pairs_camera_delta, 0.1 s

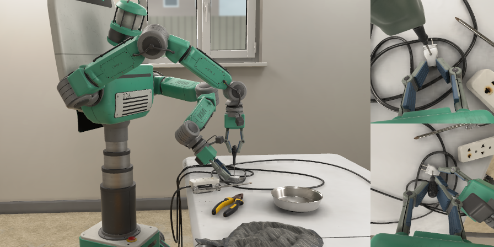R 182 96 1436, 2 99 15, -99 0 11, 16. L 156 193 1455, 69 73 -5, -22 15 -96, 17. Base. Camera 1168, -1 -99 -15

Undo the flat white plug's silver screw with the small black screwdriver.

R: position x=-2 y=+3 z=+0 rotation rx=-0.3 ry=-28.7 rz=-4.3 grip=-9 | L: position x=+0 y=+0 z=+0 grip=-7 | base forward=+0 left=+0 turn_left=+0.0
